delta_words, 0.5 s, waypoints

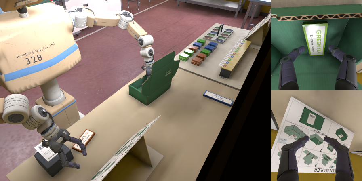R -219 674 394, 55 81 -19, 21 9 97, 42, tips 0 -30 146, 0 29 147. L 128 795 1012, 25 94 -23, 69 -1 72, 67, tips 0 42 146, 0 -42 146. Base. Camera 831, 0 64 77, 100 1 0

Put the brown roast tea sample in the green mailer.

R right 0 close 1t500500500i500500500 L up 41 tipaway 0 open 1t500500500i500500500 B500500500
